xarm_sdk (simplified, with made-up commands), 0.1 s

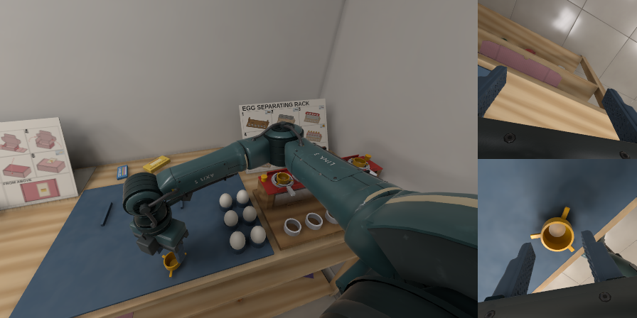R 383 -8 69, -1 0 -100, -77 -64 0, 54. L 314 474 208, 0 0 -100, 0 100 0, 110. Base. Head -31 35. Camera 105 -45 512, 70 -41 -58, -51 -86 0
right.set_servo_cartesian([382.7, -8.0, 68.6, 179.8, 0.3, -50.3])
right.set_gripper_position(418)
left.set_servo_cartesian([314.0, 474.4, 207.5, 180.0, 0.0, 180.0])
left.set_gripper_position(850)
base.move(0.0, 0.0, 0.0)
head.move(-30.5, 35.4)

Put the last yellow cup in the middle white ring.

right.set_servo_cartesian([381.5, -6.1, 49.6, 179.9, 0.3, -50.3])
base.move(0.0, 0.1, 0.0)
